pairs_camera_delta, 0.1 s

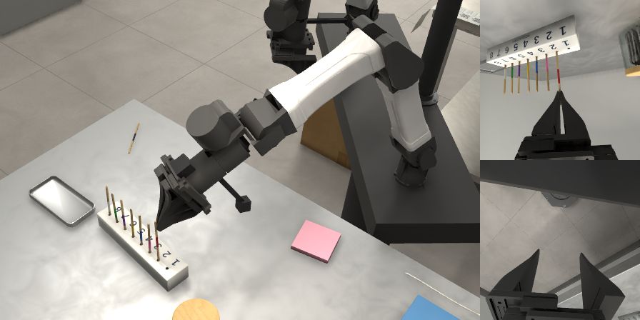R 157 -220 1394, -8 73 68, 9 68 -73, 75. L -133 111 990, -78 62 5, 45 62 -64, 3. Camera 885, 4 -73 -68

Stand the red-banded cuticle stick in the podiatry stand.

R: position x=+0 y=+0 z=+0 | L: position x=+0 y=+4 z=+3 grip=-3
